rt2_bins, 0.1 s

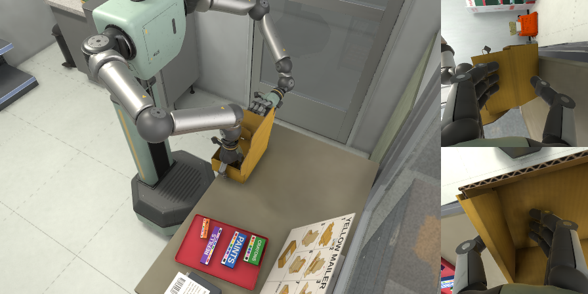R 495 -139 861, 0 -1 -100, 14 99 -1, 50, tips 0 -35 145, 23 33 146, 0 33 146, -23 33 147. L 477 111 917, -16 -96 -23, 21 20 -96, 55, tips 0 38 145, 23 -35 147, 0 -35 147, -23 -35 146. Base. Camera 888 -810 1934, -35 54 -77, 86 52 -3

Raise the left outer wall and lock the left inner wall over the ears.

0 128 128 128 128 128 128 136 128 128 128 128 128 128 128 128 128 128 128 128 130 120 132 132 132 134 142 128 128 128 128 128 128 128 128 128 128 128 128 128 128 128
